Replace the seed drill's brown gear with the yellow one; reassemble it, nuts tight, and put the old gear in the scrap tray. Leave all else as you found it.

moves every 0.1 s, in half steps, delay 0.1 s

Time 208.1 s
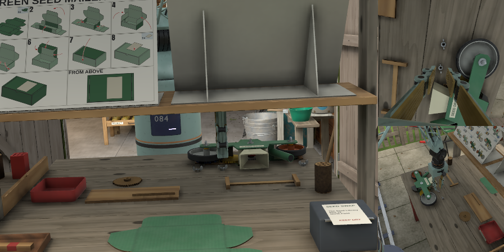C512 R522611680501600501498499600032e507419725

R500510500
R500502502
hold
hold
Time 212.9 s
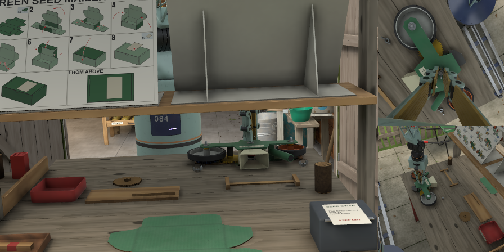C512 R548605706500600500570500571014e527410742

R500500500500576500500
R500500500500576500500
R500500500500578500500
R500500498500578500500
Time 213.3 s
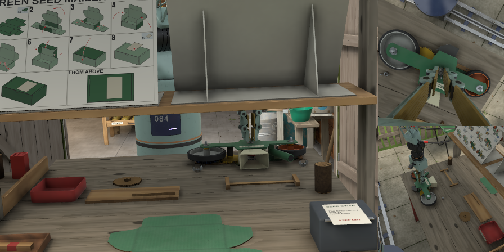C512 R548605706500600500598500519014e527410742

R500500500500576500500
R500500500500576500500
R500500500500578500500
R500500500500578500500
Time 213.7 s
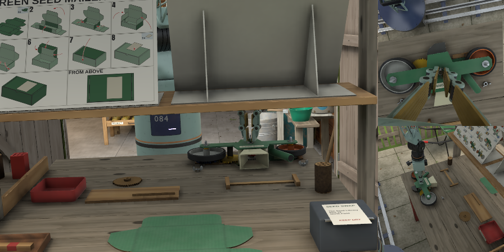C512 R547605706500600500592500461014e527410742

R500500500500578498500
R500500500500578500500
R500500498500578502500
R502500498500578500500
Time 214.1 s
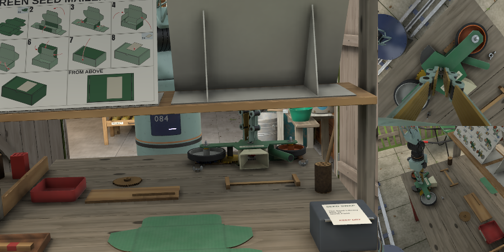C512 R547605706499600500547500412014e527410742

R502500500498578498500
R500500500498578498500
R500500498500580500500
R500500498500578502500
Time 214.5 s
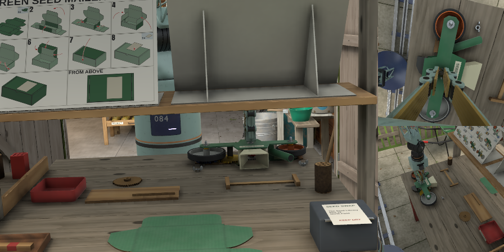C512 R547605706500600500496500400014e527410742

R502500498500576500500
R502500500498578498500
R500500498498576498500
R500500498500550500500
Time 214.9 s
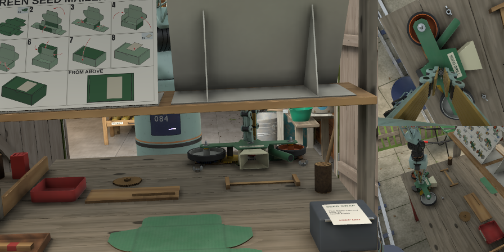C512 R547605706500600500440500420014e527410742

R500500498500520500500
hold
hold
R502500498500492498526
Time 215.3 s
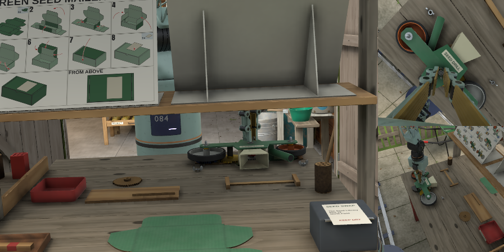C512 R548605706499600499423499436014e528410742

R500500498500486500500
R500500500500476500500
R500500500500462500500
R500500500500444500500
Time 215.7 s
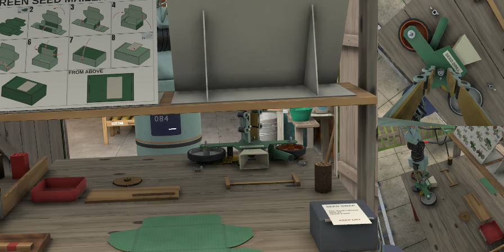C512 R548605706500600500430500428041e527410742

R500500500500428500500
R500500500500422500500
R500500500500422500500
R500500500500422500500
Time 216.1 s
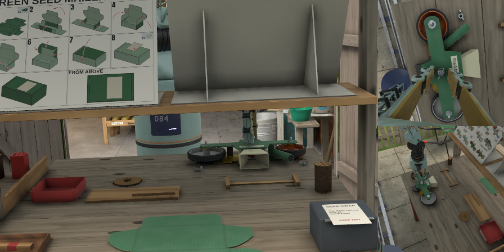C512 R548605706500600500475500403041e527410742

R500500500500422500500
R500500500500424500500
R500500500500424500500
R500500500500422500500
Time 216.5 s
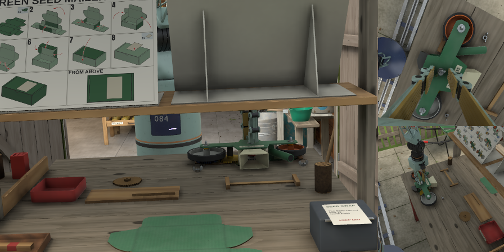C512 R548605706500600500541500409041e527410742

R500500500500422500500
R500500500500422500500
R500500500500422500500
R500500500500424502500
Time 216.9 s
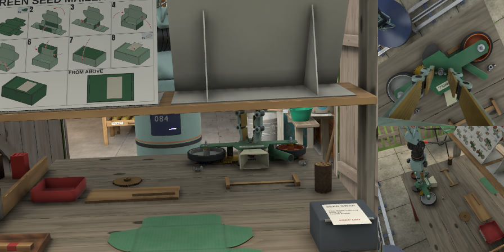C512 R548605706500600500586500449041e527410742

R500500500500424502500
R500500500500422500500
R500500500500422500500
R500500500500422500500
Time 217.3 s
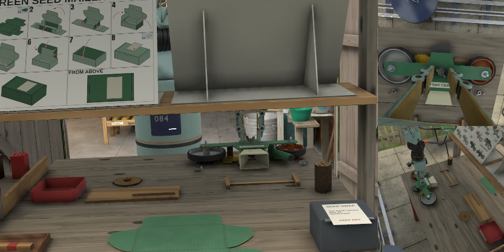C512 R548605706500600500600500499041e527410742

R500500500500422500500
R500500500500422500500
R500500500500424500500
R500500500500424500500
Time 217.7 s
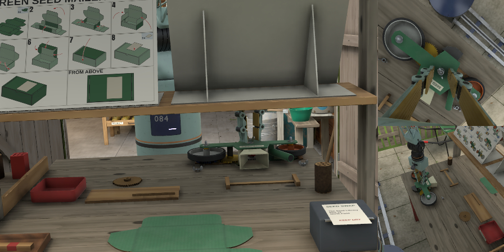C512 R548605706500600500583500556041e527410742

R500500500500422500500
R500500500500422500500
R500500500500422500500
R500500500500422500500
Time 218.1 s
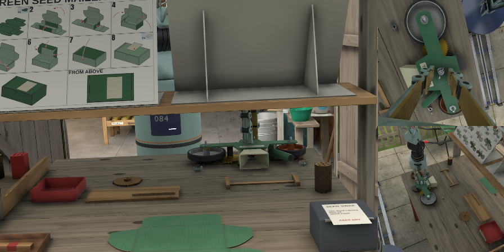C512 R548605706500600500529500596041e527410742

R500500500500422500500
R500500500500422500500
R500500500500422500500
R500500500500422500500
